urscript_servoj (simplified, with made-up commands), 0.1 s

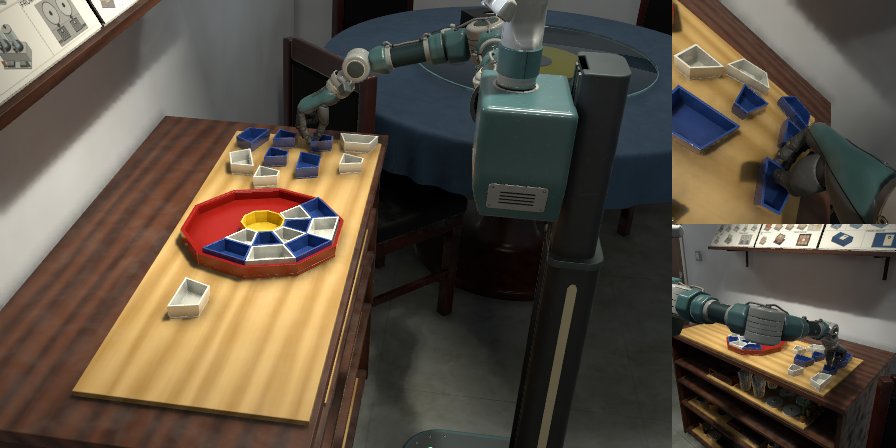R joints 65 89 -82 89 91 -36 -3, 498 -512 42, 1 0 -100, 100 3 1, 0, tips 15 38 124, 24 53 126, 6 54 125, -10 40 66, -21 39 59. Torso joints 656. Base. Camera 168 1489 944, 11 -86 -49, -99 -15 3
servoj([1.1406, 1.5556, -1.4234, 1.5532, 1.5968, -0.6357, -0.0561])
rq_move(254)
set_thumb([0.015, 0.038, 0.124])
set_index([0.024, 0.053, 0.126])
set_middle([0.006, 0.054, 0.125])
set_ring([-0.010, 0.040, 0.066])
set_little([-0.021, 0.039, 0.059])
set_torso([0.656])
set_base([0.000, 0.000, 0.0000])

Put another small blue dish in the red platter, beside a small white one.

servoj([1.1498, 1.5645, -1.4102, 1.5624, 1.5962, -0.6575, -0.0541])
set_thumb([0.017, 0.057, 0.116])
set_index([0.022, 0.043, 0.121])
set_middle([0.005, 0.046, 0.120])
set_ring([-0.010, 0.040, 0.063])
set_little([-0.021, 0.039, 0.056])
set_base([0.000, 0.000, -0.0001])
